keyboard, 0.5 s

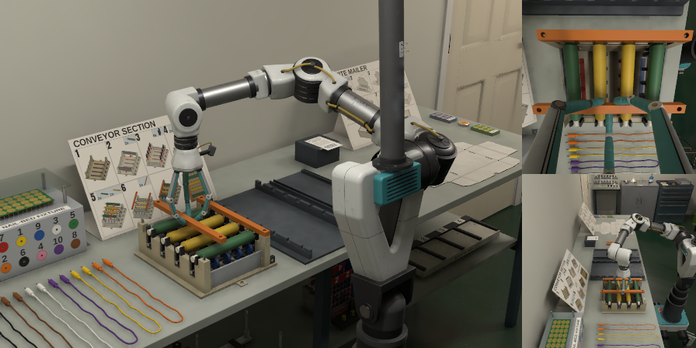R -183 898 1807, 1 100 0, 21 0 -98, 23, tips 0 -17 199, 15 8 199, -17 10 200. Base. Camera 1033, 0 39 92, 100 -1 0

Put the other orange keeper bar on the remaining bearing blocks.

> a24 f5 s28 x15
